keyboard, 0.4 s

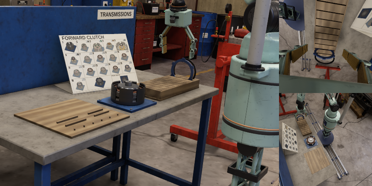R 233 351 2108, 10 98 15, -81 -1 58, 156. Camera 535, 2 27 96, 100 -8 0

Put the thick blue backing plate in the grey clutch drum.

> d17 r1 w24 k5 j3
